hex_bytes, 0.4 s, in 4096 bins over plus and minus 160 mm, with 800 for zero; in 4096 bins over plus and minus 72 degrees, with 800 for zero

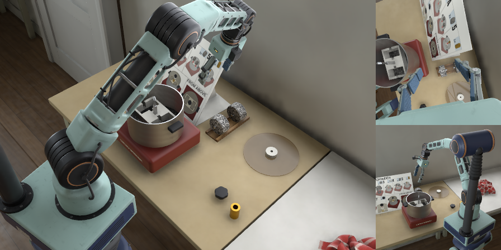R 94 898 1089, -20 95 24, 76 -1 65, 98. Base. Camera 1160, 0 73 69, 100 0 0

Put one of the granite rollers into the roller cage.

8008008008008008004968717AE800
